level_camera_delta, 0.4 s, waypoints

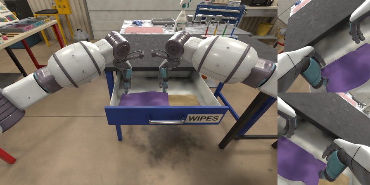R 136 434 563, -2 95 -32, 1 32 95, 47, tips 21 24 153, 30 91 154, 6 91 155. L -65 437 561, 0 95 -31, 0 -31 -95, 46, tips 21 -25 153, 30 -91 155, 6 -92 154. Base. Head 0 40. Camera 1234, 0 64 77, 100 0 0

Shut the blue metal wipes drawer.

R500498500500500500499t500500500i500500500m500500500 L500498500500500500499t500500500i500500500m500500500 E499500
